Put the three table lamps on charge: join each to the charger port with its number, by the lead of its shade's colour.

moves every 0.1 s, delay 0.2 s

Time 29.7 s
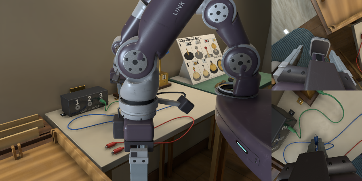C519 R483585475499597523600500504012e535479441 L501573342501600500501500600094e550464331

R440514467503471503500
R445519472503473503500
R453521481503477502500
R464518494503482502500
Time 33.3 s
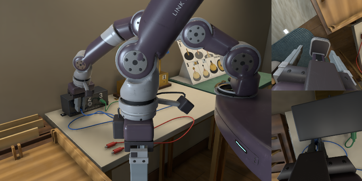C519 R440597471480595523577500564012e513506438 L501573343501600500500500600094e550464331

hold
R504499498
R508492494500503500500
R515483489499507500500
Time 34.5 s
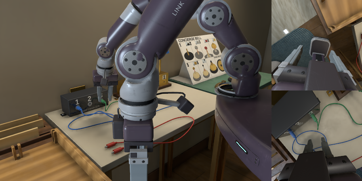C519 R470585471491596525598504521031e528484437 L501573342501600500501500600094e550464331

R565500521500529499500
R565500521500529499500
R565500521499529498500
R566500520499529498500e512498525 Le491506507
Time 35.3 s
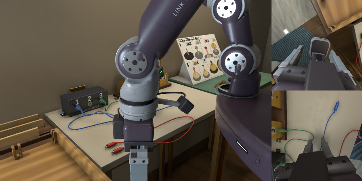C519 R523585489512597520582501443031e549472447 L501573342501600500501500600094e550464331

R560509518502525496500
R553515514503522495500
R540518510503517496500
R527516506502511497500
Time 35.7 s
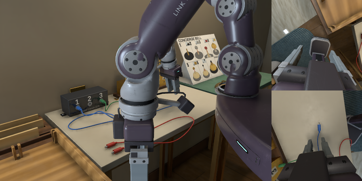C519 R547588496523596514555499417031e559472453 L501573342501600500501500600094e550464331

R515510502
hold
hold
R502500499501500500500
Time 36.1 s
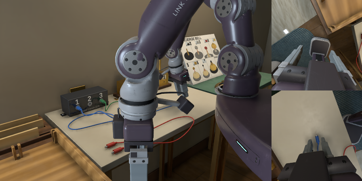C519 R556593499528595512544499410031e561476459 L501573343501600500501500600094e550464331

hold
hold
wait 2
R500512497501498500500
R499523496501497500500
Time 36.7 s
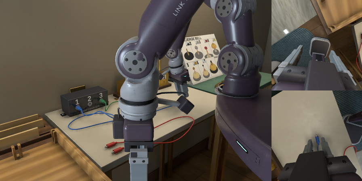C519 R557593499528595513544500410031e561476459 L501573342501600500501500600094e550464331

R499526497501497500500
R500522498
R502514498
hold
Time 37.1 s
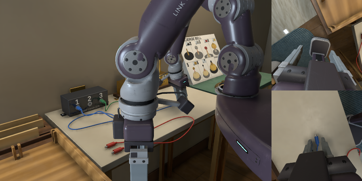C519 R556600498528595514546500411031e558481462 L501573342501600500501500600094e550464331

hold
hold
hold
hold
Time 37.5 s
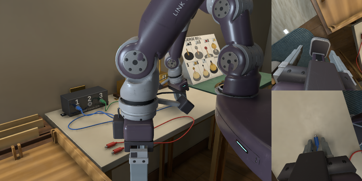C519 R556604498527595515547500412031e557484463 L501573342501600500501500600094e550464331

R502501499500500500469
hold
hold
hold
R502493500499498500500
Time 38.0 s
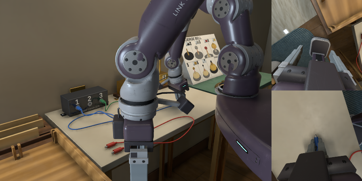C519 R556604498527595514547500412013e557484463 L501573342501600500501500600094e550464331

R502480504498496500500
R501470510495491501500
R501466516491484502500
R500471522487476503500
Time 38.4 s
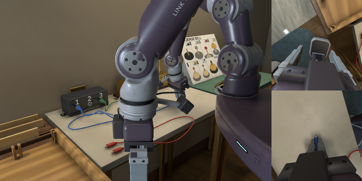C519 R556600499527595514549499413012e559481462 L501573343501600500501500600094e550464331

R499481526486470504500
R499491528488466504500
R499497529492464505500
R499500530496464505500
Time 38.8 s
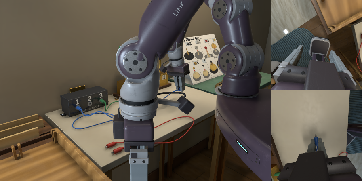C519 R555588508519598505574489434012e564474464 L501573342501600500501500600094e550464331

R498502531499463506500
R498504532503463506500
R498506534507463507500
R498509535509463507500
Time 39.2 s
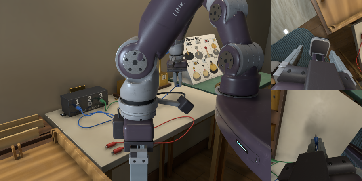C519 R554588521510599504598491480012e567477471 L501573342501600500501500600094e550464331

R497511536511463507500
R496512536511465507500
R495512535511470506500
R492511531509477505500
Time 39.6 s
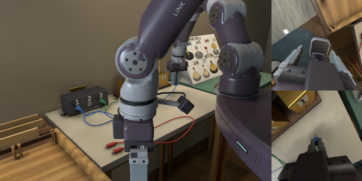C519 R552591537495599516595500532012e570482477 L501573342501600500501500600094e550464331

R490508525506485504500
R491505516503492502500
R496502506
hold
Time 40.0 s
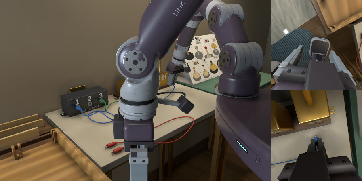C519 R549596550482596523579500562012e572491484 L501573343501600500501500600094e550464331

R502500497
hold
R501501500
R501501505
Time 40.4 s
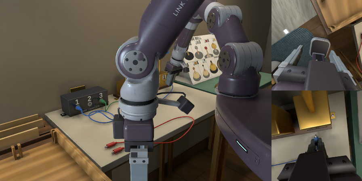C519 R548596553481595523577500564012e572492485 L501573342501600500501500600094e550464331

R501501508
R500500507
R498500505
R497499503501500501500
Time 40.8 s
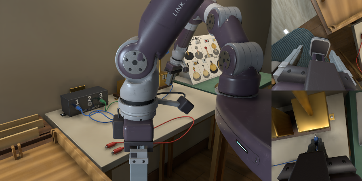C519 R548597555481595523577500564012e572494486 L501573342501600500501500600094e550464331

R496499503
R496499504
R494498506
R492497509
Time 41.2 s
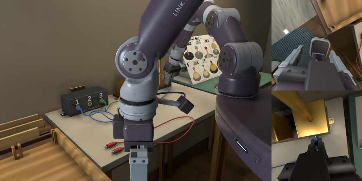C519 R546597558480595524577500564012e571496487 L501573342501600500501500600094e550464331

R492497509
hold
hold
hold
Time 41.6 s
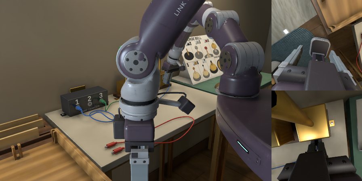C519 R544597560481596522577501564012e570499489 L501573342501600500501500600094e550465331

R500499500
R503500497
R503501496
hold
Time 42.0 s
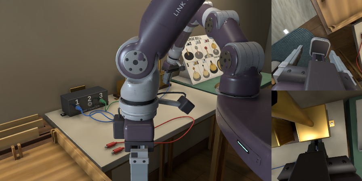C519 R544597560481595523577500564012e570498489 L501573342501600500501500600094e549465331

hold
R502500496500500500519
hold
hold
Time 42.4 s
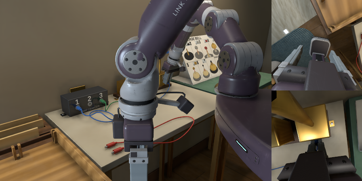C519 R544597560480595524577500564018e570497488 L501573343501600500500500600094e550464331

hold
R502498497500499501500
R506491492500497500500
R511482484499494499500
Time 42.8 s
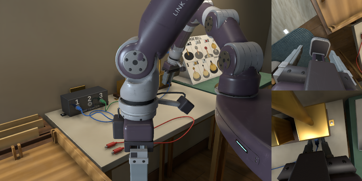C519 R545597559481595524577500564031e571497488 L501573342501600500501500600094e550464331

R511475473499491498500
R508474462498488497500
R495482450497486496500
R482491442496485495500
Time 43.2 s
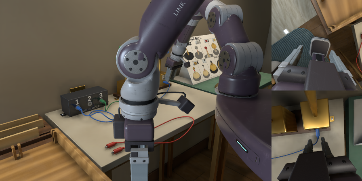C519 R548589552481596521571499571031e573490484 L501573343501600500501500600094e550464331

R474498439496484495500
R472500439495484495500
R473501439495485496500
R473501439496485496500
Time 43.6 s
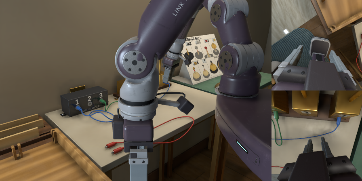C519 R540585529484598513554498584031e569479472 L501573342501600500501500600094e549464331

R472501438496484496500
R472500439496484496500
R472500439496485497500
R472500439496485498500
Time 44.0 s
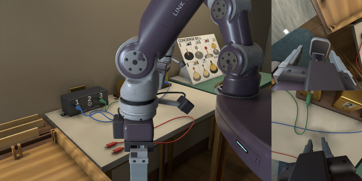C519 R528586505488599505534499594031e561473461 L501573342501600500501500600094e550464331

R472500439497485500500
R471500439497485501500
R471500439497485502500
R471500439497484502500
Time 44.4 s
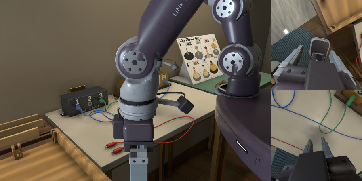C519 R515586481490600500514502599031e555470450 L501573342501600500501500600094e550464331

R470500438498484504500
R470500438498485505500
R470500439498485507500
R469499439498485507500
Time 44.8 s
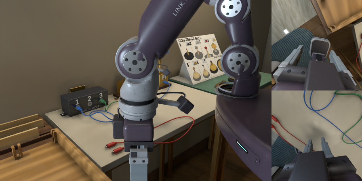C519 R503586457488599496492503600031e549470439 L501573342501600500501500600094e550464331

R469500439498485508500
R470502439498485508500
R474509444499485508500
R477514451499486508500
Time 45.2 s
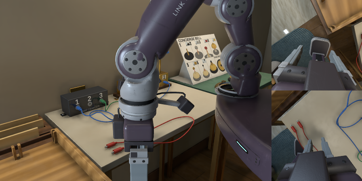C519 R490586433480598491471503596031e544471428 L501573342501600500501500600094e550464331

R484517462499488506500
R489515474499491504500e480521498
R495509485499495502500e485515503
Re490510507
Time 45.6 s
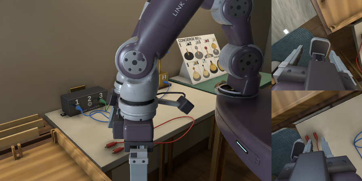C519 R481592415474596486453500589031e538477420 L501573342501600500501500600094e550464331

hold
hold
R501512500500493501500
R500523501500488501500
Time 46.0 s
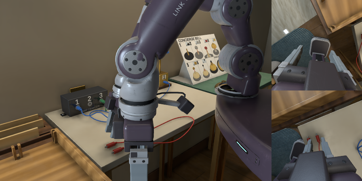C519 R480593413473595485451500587031e536479419 L501573342501600500501500600094e550464331

R501527500500490501500
R501523500500494501500
R502514499
R502506499
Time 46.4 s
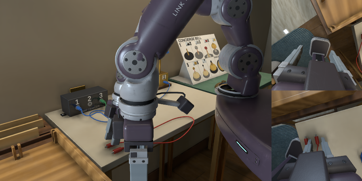C519 R479602414475595481441500580031e534485420 L501573343501600500501500600094e550464331

hold
hold
R502501498500500500469
hold
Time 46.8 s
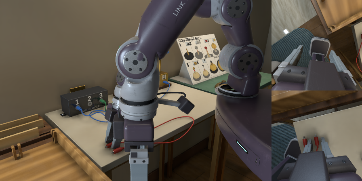C519 R479604414475595481439500580031e533489421 L501573342501600500501500600094e550464331

hold
hold
R502499499
R503488502500502500500
R504475506499505499500
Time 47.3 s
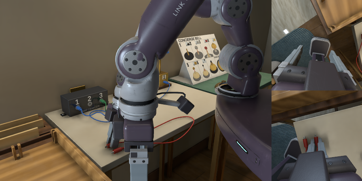C519 R480604414475595481439500580012e533489421 L501573342501600500501500600094e550464331

R508465512497508498500
R511462519495510497500
R517470532493514495500
R522481545492517493500
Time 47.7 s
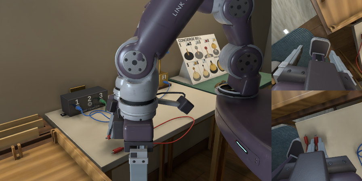C519 R481595417474595481445502583012e537481422 L501573342501600500501500600094e550464331

R525492554492520492500
R526498557493520492500
R527501558495521492500
R528501559497521492500
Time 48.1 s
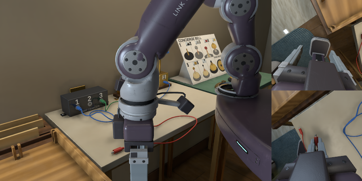C519 R488585434477594476466516593012e545474432 L501573342501600500501500600094e550464331

R528501559499521493500
R528501560501522493500
R528501561504522494500
R528501562507523494500
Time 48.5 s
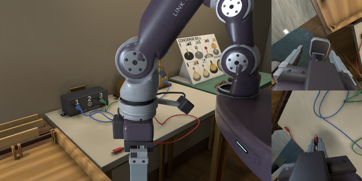C519 R499585459479595476497524597012e549474445 L501573342501600500501500600094e550464331

R528502562508523496500
R527502562510523497500
R527504563511523498500
R527507563512524500500
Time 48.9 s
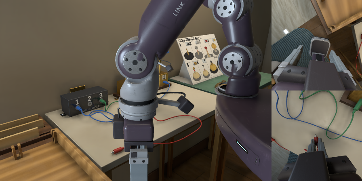C519 R510586484480597488529517594012e555474454 L501573342501600500501500600094e550464331

R527513561511523502500
R526518558511522502500
R519519551509519503500
R510517542507515503500
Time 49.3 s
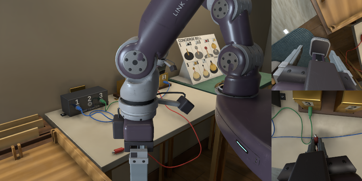C519 R521589510480598509558505581012e559478463 L501573342501600500501500600094e550464331

R501512532505510502500
R496507524503507502500
R497503513
hold
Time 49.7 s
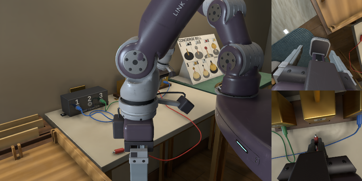C519 R525596529481596522575500567012e559486472 L501573343501600500501500600094e550464331

hold
hold
R501500503
R501500508
